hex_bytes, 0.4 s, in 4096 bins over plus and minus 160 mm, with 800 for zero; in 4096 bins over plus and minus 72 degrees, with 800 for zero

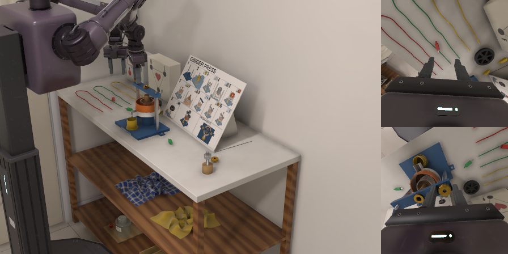R -232 844 2202, 0 100 0, -30 0 96, 38. L -346 889 2418, 0 100 0, 98 0 -17, 48. Base. Camera 1040, 0 44 90, 100 0 0

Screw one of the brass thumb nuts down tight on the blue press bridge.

7FC8008017FF8017F8FFF8008008008008008008F6800800800
